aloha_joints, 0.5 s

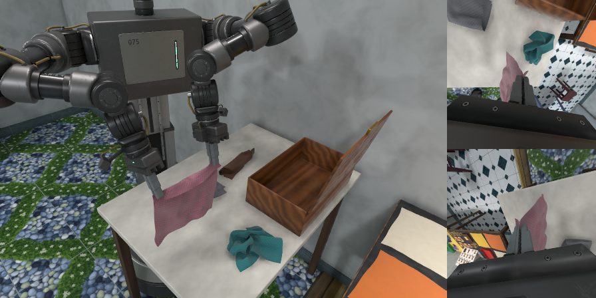R joints 98 28 -102 114 -65 -17 63, 548 -125 287, 36 21 -91, -86 -31 -41, 2. L joints 110 5 -113 117 -69 -6 129, 479 70 288, 28 3 -96, 90 33 28, 2. Torso joints 863. Base. Camera 1117 -230 822, -73 38 -57, 44 90 4
[1.919, 0.095, -1.980, 2.041, -1.212, -0.113, 2.245, 0.02, 1.710, 0.490, -1.776, 1.983, -1.142, -0.290, 1.097, 0.02, 0.863, 0.000, 0.000, 0.000]

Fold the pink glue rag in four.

[1.920, 0.093, -1.979, 2.044, -1.215, -0.115, 2.245, 0.00, 1.711, 0.489, -1.775, 1.980, -1.144, -0.285, 1.092, 0.00, 0.863, 0.000, 0.000, 0.000]
